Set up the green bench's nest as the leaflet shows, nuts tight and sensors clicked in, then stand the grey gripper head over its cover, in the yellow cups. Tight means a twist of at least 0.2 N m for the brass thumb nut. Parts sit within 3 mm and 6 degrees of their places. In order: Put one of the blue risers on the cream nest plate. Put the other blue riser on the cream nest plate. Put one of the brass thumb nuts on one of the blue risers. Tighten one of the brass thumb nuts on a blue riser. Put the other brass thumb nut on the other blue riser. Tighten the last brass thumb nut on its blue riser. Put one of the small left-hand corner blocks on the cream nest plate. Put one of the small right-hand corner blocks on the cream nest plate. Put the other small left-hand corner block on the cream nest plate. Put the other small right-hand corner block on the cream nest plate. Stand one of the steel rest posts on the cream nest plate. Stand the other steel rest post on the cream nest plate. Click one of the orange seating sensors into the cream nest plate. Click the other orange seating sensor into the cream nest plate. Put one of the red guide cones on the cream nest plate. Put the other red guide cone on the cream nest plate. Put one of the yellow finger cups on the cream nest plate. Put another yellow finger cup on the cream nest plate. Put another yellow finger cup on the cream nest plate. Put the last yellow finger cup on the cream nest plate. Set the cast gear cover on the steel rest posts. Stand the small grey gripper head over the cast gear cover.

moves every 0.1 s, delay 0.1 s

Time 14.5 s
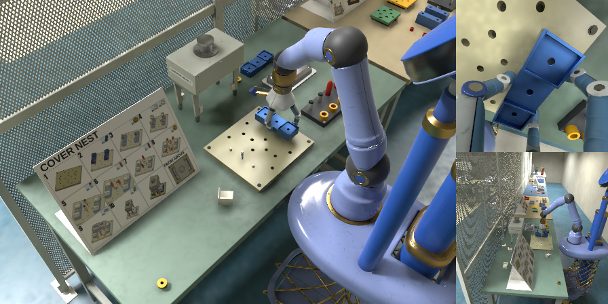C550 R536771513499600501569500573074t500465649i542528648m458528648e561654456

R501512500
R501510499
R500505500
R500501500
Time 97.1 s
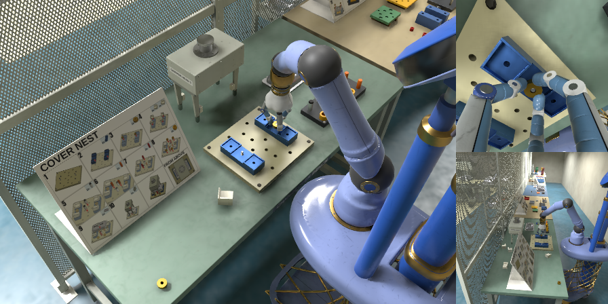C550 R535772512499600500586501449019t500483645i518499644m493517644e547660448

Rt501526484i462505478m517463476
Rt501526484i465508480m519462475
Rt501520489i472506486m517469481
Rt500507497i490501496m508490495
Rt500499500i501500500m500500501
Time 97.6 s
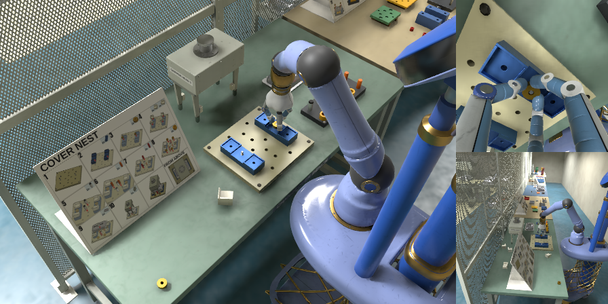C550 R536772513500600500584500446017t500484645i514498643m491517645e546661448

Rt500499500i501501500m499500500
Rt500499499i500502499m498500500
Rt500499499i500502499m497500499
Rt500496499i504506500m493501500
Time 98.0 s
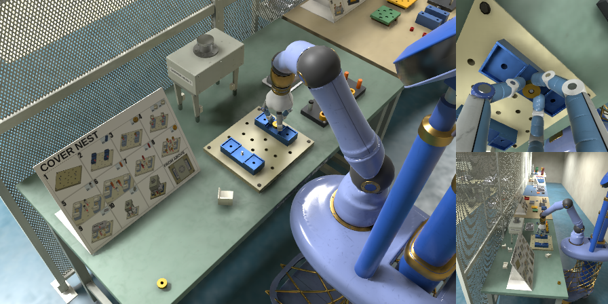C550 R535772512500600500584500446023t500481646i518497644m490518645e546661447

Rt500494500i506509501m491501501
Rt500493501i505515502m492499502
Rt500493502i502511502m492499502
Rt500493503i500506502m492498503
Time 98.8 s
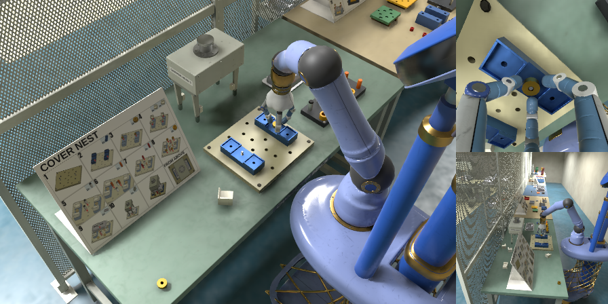C550 R535770512500600500584500446030t500476645i520512645m480511645e547660447

R500497500500470501500
R500496501500462500500t500491504i509505505m490507505
R500498500500458500500i504502502m496503502
R500502500500459501500t500499501
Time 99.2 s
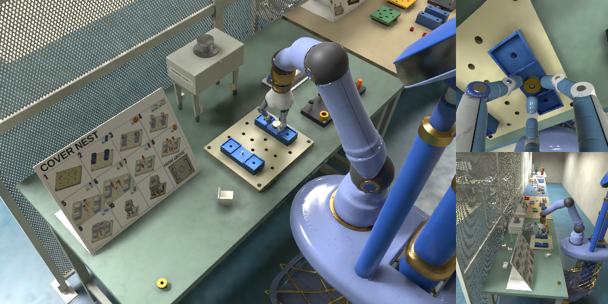C550 R535769512500600500599500483033t500475646i521512646m479512646e550658448

R500504500500466501500
R500504500500475500500t500501500m500499500
R500504500500486500500
R500504500
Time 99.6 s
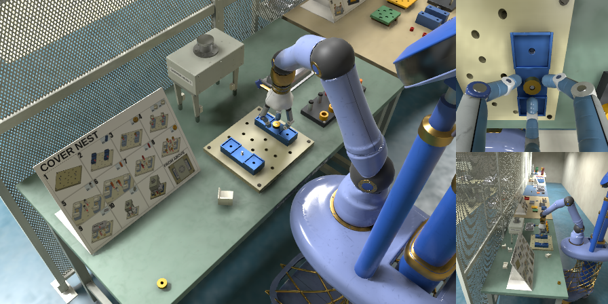C550 R535770512500600500595500532035t500474647i522513647m478513647e554657450

R501503500
R501502500500500500500m498502501
R500502500
hold
Rt500504500i497499500m500501502
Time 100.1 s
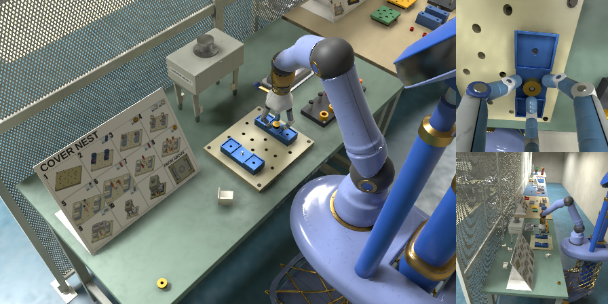C550 R535771512500600500593500537033t500475647i522513647m480511645e553657451

Rt500506500i495497500m502499502
Rt500506500m502499501
Rt500506500i495497500m503499501
Rt500501500i495497500m499501501
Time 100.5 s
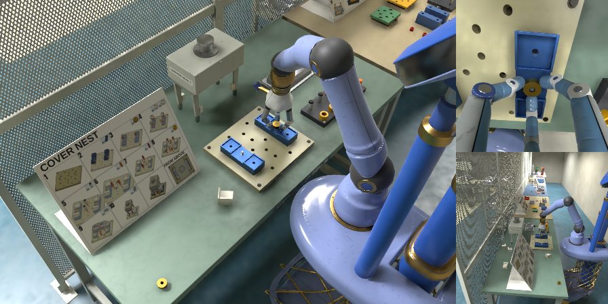C550 R535772512500600500593500537024t500480647i518510647m483510646e553658451

Rt500502499i498499499m501500500
Rt500513494i485492492m513492493
Rt500523487i474485481m525486483
R501500500500502500500t500529482i467481473m532482474
R501500500500509500500m531482476
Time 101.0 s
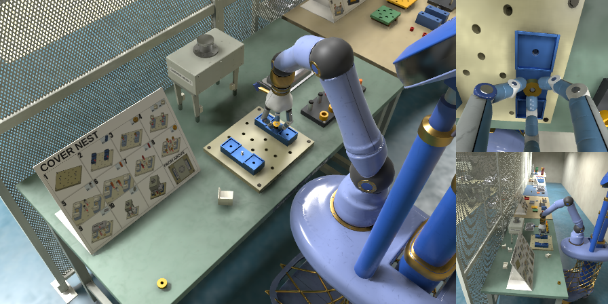C550 R535772512500600500593500536019t500483646i516509646m485508645e553658451

R500499501500517500500t500527484m530483477
R500499501500522500500
R500499501500523500500m528482478
R501499501500522500500i465485474m527480477
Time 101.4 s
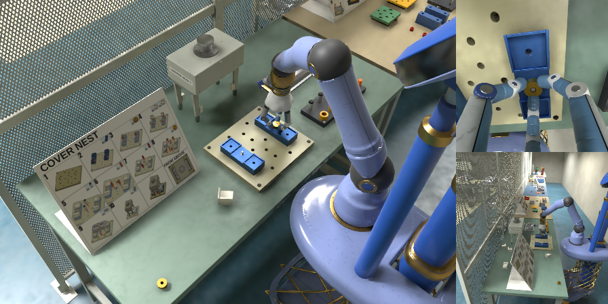C550 R535772512500600500599500514019t500483646i518506646m488511645e552658450

R501500501500522499500
R501499501500522499500t500524486i466490478m523478481
R501499500500523500500t500525484i465492477m524476479
R501499500500523500500t500526484i463493476m524474477
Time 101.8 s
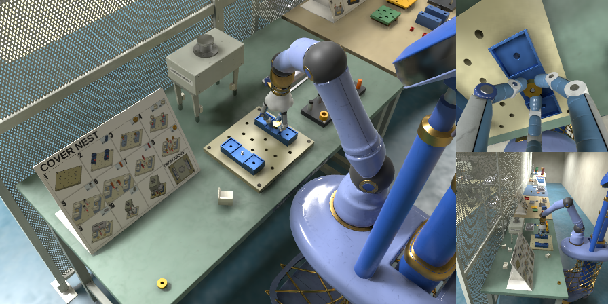C550 R535772512500600500599500483018t500484646i518502645m489513644e550659449

R501499500500522499500i462495476m523472477
R501499500500523499500i462497476m521470477
R502499500500522499500t501526484i461499476m520468476
R502499500500514500500t501526484i461501477m519466476
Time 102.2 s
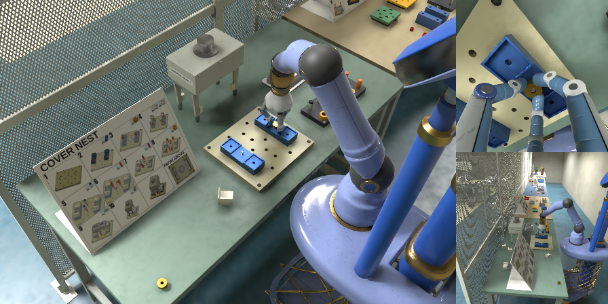C550 R535772512500600500589500453019t500484646i518499644m492516644e547660448

Rt501526484i461503477m517464477
Rt501526484i461505478m516462477
Rt501527483i464507479m517461475
Rt501521489i472506486m521470479
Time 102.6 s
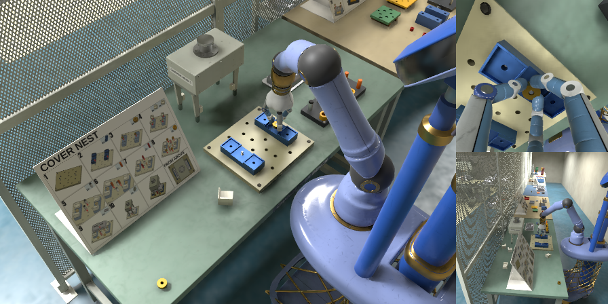C550 R536772513499600500585501447017t500484646i514498643m490516644e546660448

Rt500507497i490500496m507489495
Rt500499500i501500500m500500501
Rt500499500i501501500m499500500
Rt500499499i500502499m498500500
Rt500499499i500503499m497501500
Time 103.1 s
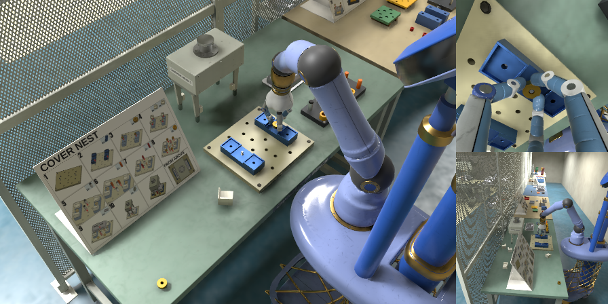C550 R535772512500600500584500446022t500481646i518497644m491518645e546660448

Rt500495500i504507500m493501501
Rt500493501i505511502m488499502
Rt500492501i506512502m487499502
Rt500492501i502510502m487498502
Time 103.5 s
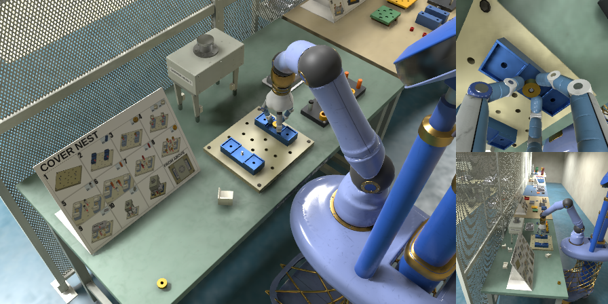C550 R535772512500600500584500446028t500478645i522505645m484516645e546660448

R499499500m489499502
R499492500t500495502i499503501m495498502
R499484499t500502500i494498498m506497498
R496477493500497500500t500512496i485492493m519491493
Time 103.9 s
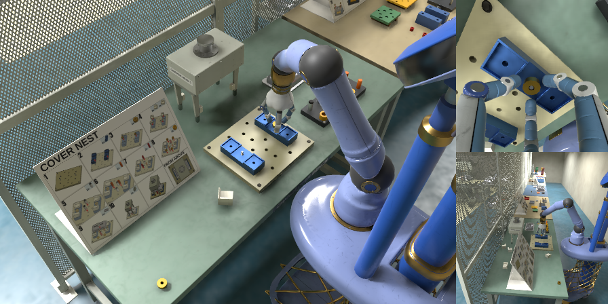C550 R535769512500600500584500446039t500473646i523513646m473513647e547660447

R491476486500493500500t500520491i477487487m526487486
R484482475500489500500t500496502i505503502m497503502
R478491465500485499500
R472498455500479499500
